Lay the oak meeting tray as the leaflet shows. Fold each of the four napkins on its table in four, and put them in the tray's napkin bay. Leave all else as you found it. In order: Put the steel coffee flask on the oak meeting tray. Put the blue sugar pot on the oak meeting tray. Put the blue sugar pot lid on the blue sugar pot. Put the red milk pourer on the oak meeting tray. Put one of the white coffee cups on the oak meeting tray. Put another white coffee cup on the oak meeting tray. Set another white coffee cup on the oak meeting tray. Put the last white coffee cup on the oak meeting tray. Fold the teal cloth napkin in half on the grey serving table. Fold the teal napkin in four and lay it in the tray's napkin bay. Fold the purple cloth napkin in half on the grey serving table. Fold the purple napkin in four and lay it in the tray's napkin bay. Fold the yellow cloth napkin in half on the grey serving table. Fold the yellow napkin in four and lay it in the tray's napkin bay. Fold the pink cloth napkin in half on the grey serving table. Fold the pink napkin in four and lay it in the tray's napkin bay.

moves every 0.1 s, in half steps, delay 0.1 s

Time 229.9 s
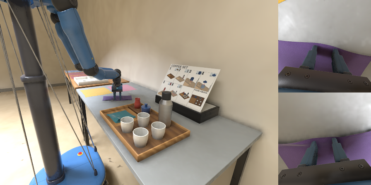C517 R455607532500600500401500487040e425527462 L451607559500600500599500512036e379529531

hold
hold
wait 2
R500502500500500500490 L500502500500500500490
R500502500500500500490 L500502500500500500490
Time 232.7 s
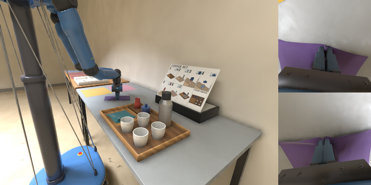C517 R455606533500600500401500487005e424527462 L451607559500600500599500512009e379529531

hold
hold
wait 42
R500494498 L500492500
R500482498 L500482500502500498500
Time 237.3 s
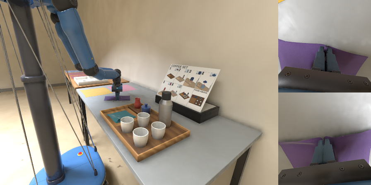C517 R455606533500600500401500487004e424527461 L451606559500600499599500512009e379529531

R500466500500500498500 L500468500
R500454500499500496500 L498454500500500498500
R500444500499500496495 L498442500499500496500
R500438500501500496500 L498436500
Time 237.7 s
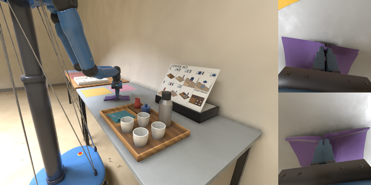C517 R455596532502600500401502487003e423528459 L451596559503600500599497512009e375530530

R500434500 L500434500502500498500
R500432500499500496500 L500434500501500496500
R500432500499500496500 L500434500
R500434500499500496500 L500434500500500498500
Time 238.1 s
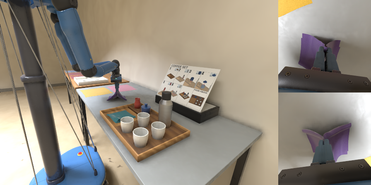C517 R455583532505600500401505487002e422528458 L451583559506600501599494512009e374530530

R500434500499500496500 L500432500499498496500
R504434499501498496500 L502434498501498496500
R517440492501490496500 L509440492501492496500
R532448485501484494500 L517446484501484496500
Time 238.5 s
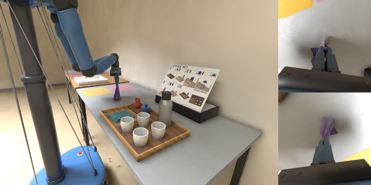C517 R456567532509600501402509484002e423528459 L452567558509600501598491515009e375530530

R545462480501476494500 L523462475501476494500
R556478476501470494500 L528478467501470494500
R558486475501468494500 L531488465501468494500
R556490476503470493500 L531490465503470493500
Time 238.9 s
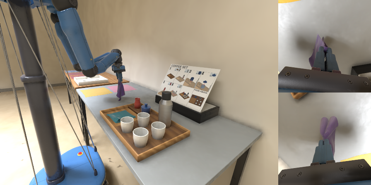C517 R468561527513599504408513464002e425528457 L458561552513599504592486536009e378529528

R549492479503472495500 L526492468503474495500
R539492483501478496500 L521492473501478496500
R528494490501484496500 L514494481499484496500
R519498494502488498500 L510496488500488498500
